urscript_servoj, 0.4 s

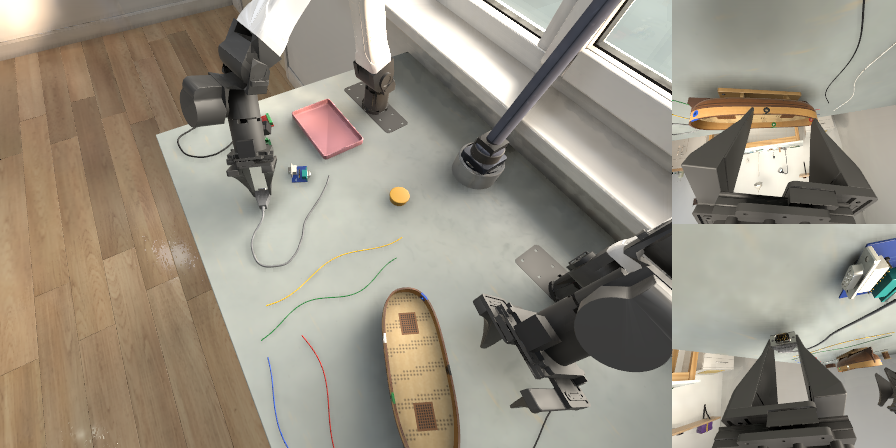R joints 7 16 110 32 59 -51, 437 -191 29, 24 56 -79, -91 42 2, 30. L joints 2 -31 138 37 89 -25, 309 306 96, 59 -4 -81, 38 89 23, 75. Camera 526 207 558, -29 -41 -87, -84 55 2
servoj([0.1297, 0.2857, 1.9271, 0.5522, 1.0213, -0.8959]) # right
rq_move(153) # right
servoj([0.0370, -0.5415, 2.4087, 0.6397, 1.5499, -0.4321]) # left
rq_move(0) # left

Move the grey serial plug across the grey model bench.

servoj([0.3044, 0.3132, 1.8946, 0.4818, 1.0722, -0.7718]) # right
rq_move(187) # right
